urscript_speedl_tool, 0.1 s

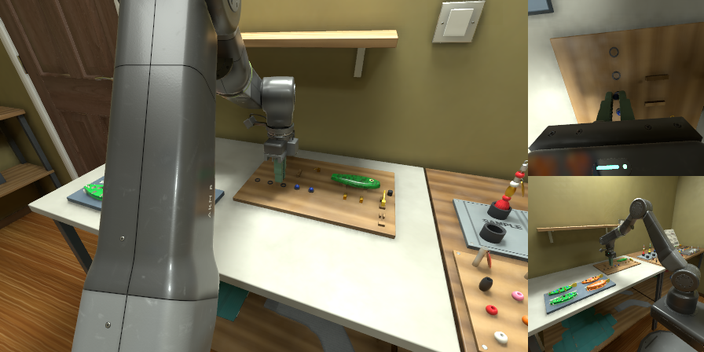R 32 377 605, 0 100 0, 39 0 92, 11. Base. Camera 421, -2 53 85, 100 3 0

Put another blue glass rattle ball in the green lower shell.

speedl(in_tool([0.231, -0.106, -0.038, 0.00, 0.00, 0.00]), a=5)
rq_move(233)
set_base([0.000, 0.000, 0.00])
